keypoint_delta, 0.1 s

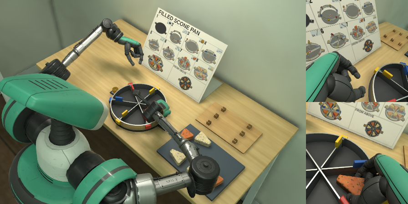R 17 1114 927, -28 93 24, 67 1 75, 23, tips 15 18 125, 15 69 125, 6 44 69, -10 40 61, -21 40 55. L -65 1019 1165, 21 74 -65, -94 -2 -33, 9, tips 15 -30 124, 16 -64 125, 6 -43 74, -10 -40 66, -21 -39 60. Base. Camera 2002, 1 75 67, 100 -1 0

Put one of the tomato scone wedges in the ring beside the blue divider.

R501502499501499506495499499t500502500i500498500m500500501r500501501l501500501 L500500500496500499505501502t500501500i500500500m500500500r500500500l500500500 B500500500
